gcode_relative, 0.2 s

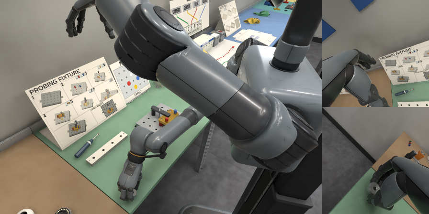R 419 134 20, 0 1 -100, 22 97 1, 23, tips 17 25 123, 25 65 125, 6 65 124, -13 40 66. L 601 -83 533, 0 0 -100, -100 0 0, 96, tips 17 13 122, 29 -106 123, 6 -107 125, -18 -107 121. Base. Camera 253 535 783, 14 -77 -63, -97 -22 4

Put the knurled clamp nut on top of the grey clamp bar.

T1 G91 G1 X0.1 Y0.1 Z1.6 A0.0 B0.0 C0.0 S7.4
T1 M100 (index) 0.1 -2.2 -0.6
T1 M100 (middle) 0.0 -2.1 -0.8
